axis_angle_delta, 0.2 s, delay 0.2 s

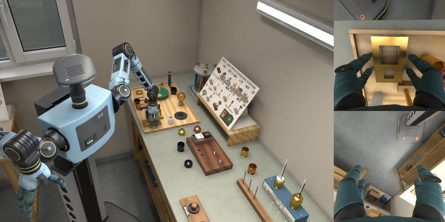R 270 -388 425, 0 0 -100, 0 100 0, 112, tips 19 -66 131, 19 66 131, -19 66 131, -19 -66 131. L 66 519 30, -4 -5 -100, -76 65 0, 79, tips 19 48 131, 19 -48 131, -19 -48 131, -19 48 131. Base. Camera 895 -659 1175, -42 69 -59, 85 52 0

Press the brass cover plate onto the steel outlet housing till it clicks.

right position: 0.0 -0.1 0.0
left position: 0.0 0.0 -0.7; rotation: 0.91 0.30 -0.29 0.1; gripper: 8.0; thumb: 0.0 0.0 0.0; index: 0.0 0.0 0.0; middle: 0.0 -0.1 0.0; ring: 0.0 0.0 0.0
base: 0.0 0.0 0.0
